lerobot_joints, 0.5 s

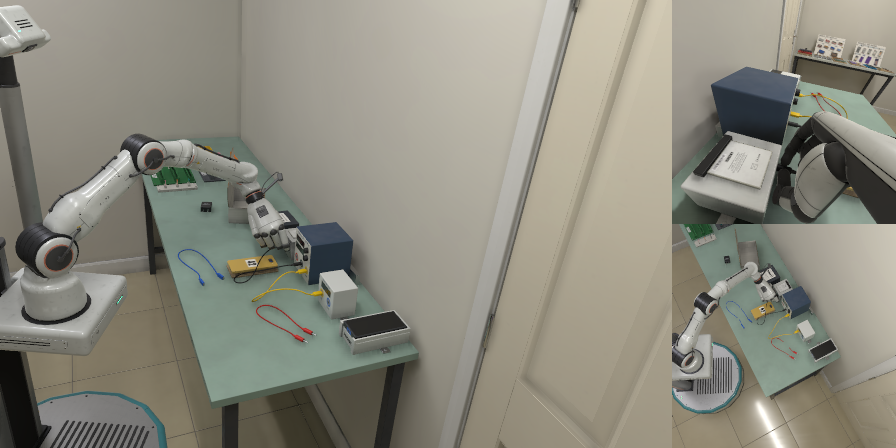R joints -52 50 68 -71 86 125, 644 448 38, 39 14 -91, 33 -94 0, 0, tips 22 50 154, 26 79 156, 9 64 89, -14 60 80, -30 54 77. Torso joints 459. Base. Camera 762 -1201 962, 3 90 -44, 100 1 9
{"j1.pos": -51.6, "j2.pos": 49.9, "j3.pos": 68.1, "j4.pos": -71.0, "j5.pos": 85.6, "j6.pos": 124.9, "grip.pos": 0, "thumb_x.pos": 22.2, "thumb_y.pos": 50.3, "thumb_z.pos": 154.2, "index_x.pos": 26.2, "index_y.pos": 79.1, "index_z.pos": 156.4, "middle_x.pos": 9.2, "middle_y.pos": 64.1, "middle_z.pos": 89.0, "ring_x.pos": -14.0, "ring_y.pos": 60.0, "ring_z.pos": 79.9, "little_x.pos": -30.0, "little_y.pos": 53.8, "little_z.pos": 76.6, "t1.pos": 459.3, "forward.pos": 0.0, "left.pos": 0.0, "turn_left.pos": 0.0}

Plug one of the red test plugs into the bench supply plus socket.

{"j1.pos": -51.6, "j2.pos": 50.0, "j3.pos": 68.1, "j4.pos": -70.9, "j5.pos": 85.7, "j6.pos": 124.8, "grip.pos": 2, "thumb_x.pos": 24.1, "thumb_y.pos": 49.1, "thumb_z.pos": 154.1, "index_x.pos": 25.6, "index_y.pos": 84.8, "index_z.pos": 156.5, "middle_x.pos": 9.2, "middle_y.pos": 61.1, "middle_z.pos": 99.0, "ring_x.pos": -14.0, "ring_y.pos": 58.0, "ring_z.pos": 88.9, "little_x.pos": -29.0, "little_y.pos": 53.8, "little_z.pos": 78.6, "t1.pos": 459.2, "forward.pos": -0.2, "left.pos": -0.1, "turn_left.pos": 0.0}
